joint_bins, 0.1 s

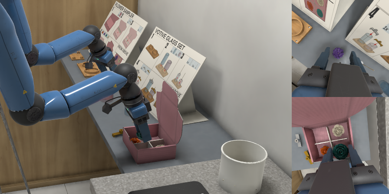R joints -24 9 94 -5 -86 16, 527 -39 86, 31 4 -95, 14 -99 0, 49. L joints 37 8 91 -1 -69 1, 492 528 79, 39 30 -87, 61 -79 0, 63. Torso joints 800. Base. Camera 220 -1407 848, 20 89 -41, 98 -20 5

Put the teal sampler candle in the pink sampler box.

128 128 128 128 128 128 127 128 128 127 128 128 128 171 128 128 128 128
